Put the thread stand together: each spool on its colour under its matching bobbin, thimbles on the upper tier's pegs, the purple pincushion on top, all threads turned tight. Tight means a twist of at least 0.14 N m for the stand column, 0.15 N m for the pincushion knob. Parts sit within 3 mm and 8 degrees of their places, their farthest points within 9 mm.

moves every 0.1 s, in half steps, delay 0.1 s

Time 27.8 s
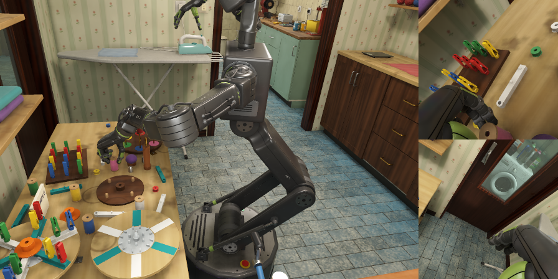C529 R476559637500600501400500508096t515488623i521606624m504606625r487607622l472604602e558554659 L418654478500600500598500483021t515472624i523435625m506436625r490460564l479461557e482583412

Li499507498m500506498r500500497
Ll500500498
L500486500r500500497l500500498e501490498
L502468501e504480495
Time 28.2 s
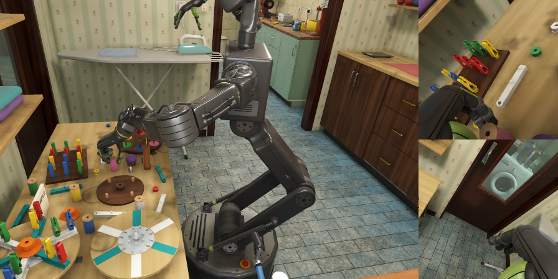C529 R476559637500600501400500508096t515488623i521606624m504606625r487607622l472604602e558554659 L418654478500600500598500483021t515472624i523436625m506437625r490460561l479460555e482583412

L506446506r500499497l500499498
L512432515
L521426531
L532430547t501489497r499499498l500499499
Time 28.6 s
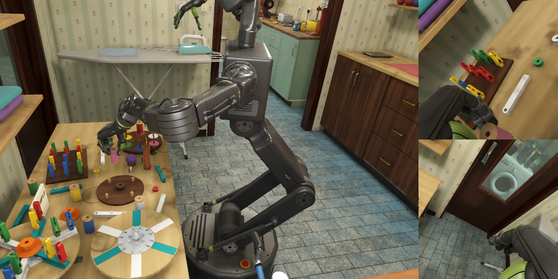C529 R476559637500600501400500508096t515488623i521606624m504606625r487607622l472604602e557554659 L419643479500600500598500483021t515472624i523436625m506437625r490459558l479460552e483579411

L541446563500500500500
L548462574e455480537
L551472579r500498499e448476545
L551476579e443482554
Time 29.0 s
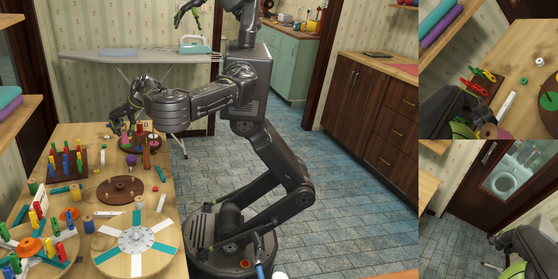C529 R476559637500600501400500508096t515488623i521606624m504606625r487607622l472604602e557554659 L428631493500600500598500483021t515472624i523436625m506437625r490458556l478459551e476574416

L551478577e442484564
L550478577
L545488566
L538490556
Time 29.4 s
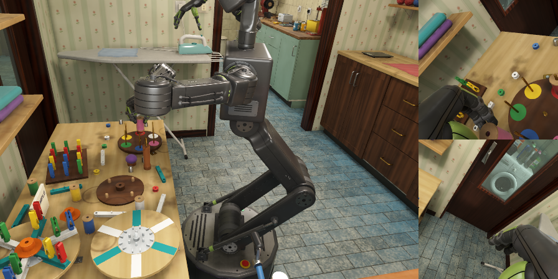C529 R476560637500600501400500508096t515488623i521606624m504606625r487607622l472604602e558554659 L440626512500600500598500483021t515472624i523436625m507437625r490457556l478459551e461570433

L531502545
L525510536
L517520523
L511524512
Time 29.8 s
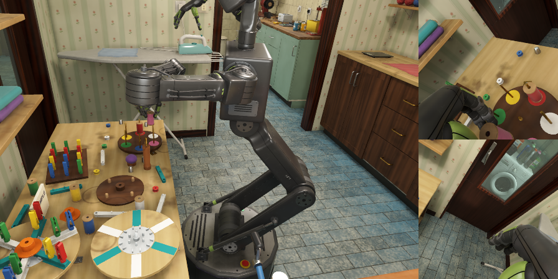C529 R476560637500600500400500508096t515488623i521606624m504606625r487607622l472604602e558554659 L447627522500600500598500483021t515472624i523436625m506437625r490457556l478459551e455571444

L505516504
hold
hold
hold
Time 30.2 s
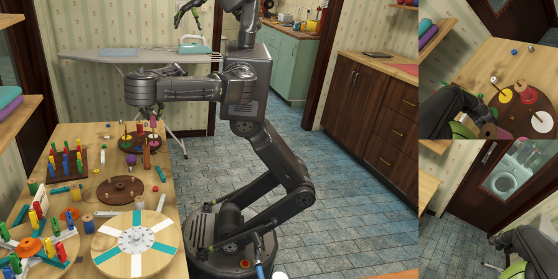C529 R476560637500600500400500508096t515488623i521606624m504606625r487607622l472604602e558554659 L448630523500600500598500483021t515472624i523436625m506437625r490457556l478459551e454573445

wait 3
L499498496
hold
L501498498t500489497i500505499m499504499
hold
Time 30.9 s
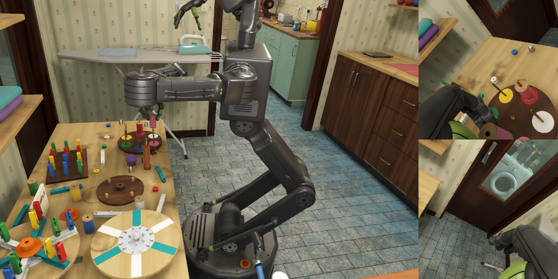C529 R476560637500600500400500508096t515488623i521606624m504606625r487607622l472604602e558554659 L447630523500600500598500483021t515472624i523436625m506437625r490457556l478459551e454573445

L501500498
L501508496503500499500
L501516496
L501518496e499504497
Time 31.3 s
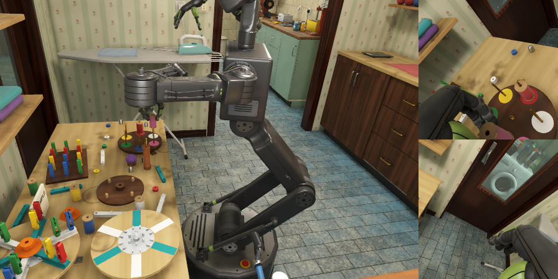C529 R476560637500600500400500508096t515488623i521606624m504606625r487607622l472604602e558554659 L448631523500600501598500483020t515472624i524435625m506437625r490457556l478459551e455574444

L501522498
L500536500
L501550498501500498500
L501554498
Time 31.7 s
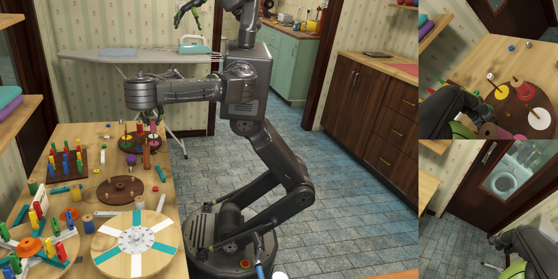C529 R476560637500600500400500508096t515488623i521606624m504606625r487607622l472604602e557554659 L447639523501600501598499483020t515472624i524435625m506437625r490457556l478459551e454579444

L501552498
L501538498
L501524498t501493499i499505499m500504499
L501512498t500497500i500502500m500501500
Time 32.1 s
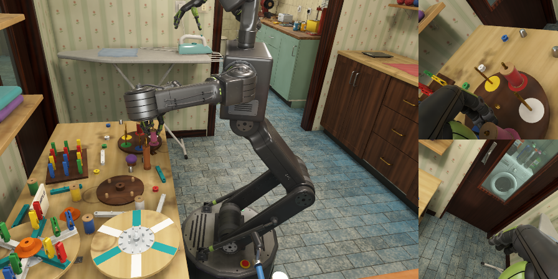C529 R476560637500600501400500508096t515488623i521606624m504606625r487607622l472604602e557554659 L447649523501600501598499483020t514472624i524435625m506437625r490457556l478459551e454585445

L501504498t500501500i500499500m500499500
L501500498t500503500i500496500m500496500
Lt500505500i500494500m500494500
Lt500510500i500490500m500488500r500502504l500501502
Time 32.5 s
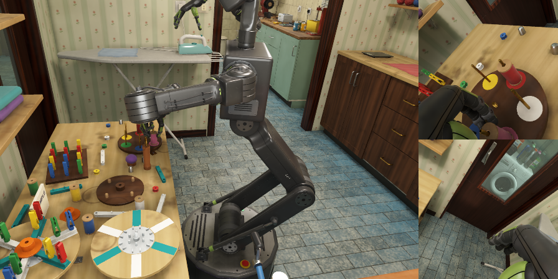C529 R476560637500600500400500508096t515488623i521606624m504606625r487607622l472604602e557554659 L448650523501600501598499483025t514474624i524433626m506435625r490457556l478459551e455585445

Lt501507500m500491500r500501503l500502505
Lr500502507l500501504
Li499499500r500501504
L501496498m501500500l501500502
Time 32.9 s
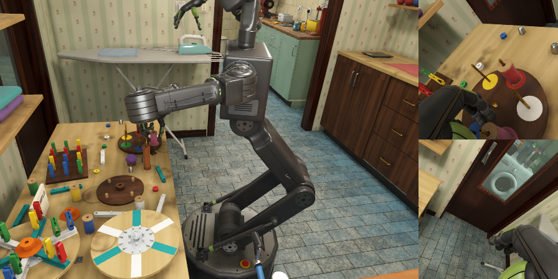C529 R476560637500600500400500508096t515488623i521606624m504606625r487607622l472604602e557554659 L447650523501600501598499483042t515482624i524425626m506425625r490458560l478460555e455585445

L501482498r500500502e497482501
L499462497r500500502l500500502
L495440490r500500502l500500502
L488430473r500500502
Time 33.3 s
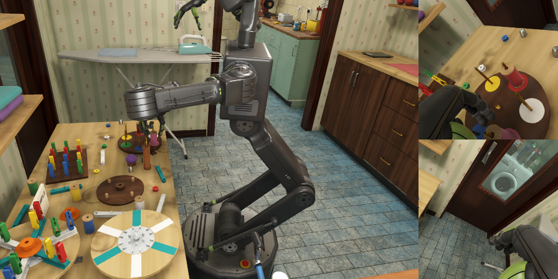C529 R476560637500600500400500508096t515488623i521606624m504606625r487607622l472604602e557554659 L447646523501600501598499483042t515482624i523425626m507425625r490459564l478460557e454582445

L473452444500498500500
L457484417500496500500r500501501l501500501e554482419
L450502406500494500500e563492410
L449508404500494500500l500501501e568502422
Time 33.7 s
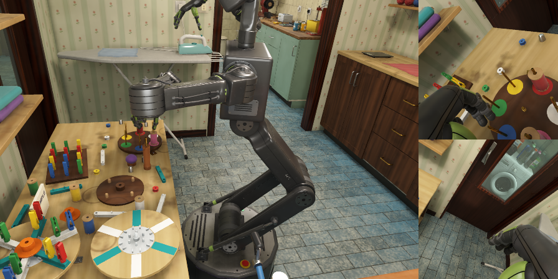C529 R476560637500600500400500508096t515488623i521606624m504606625r487607622l472604602e557554659 L441636512501600501599499484042t515482624i523425626m507425625r490459565l478460559e462575431

L448510406499496502500e566502432
L450510406499496502500
L448508406499496502500
L449510404500494500500l501500500
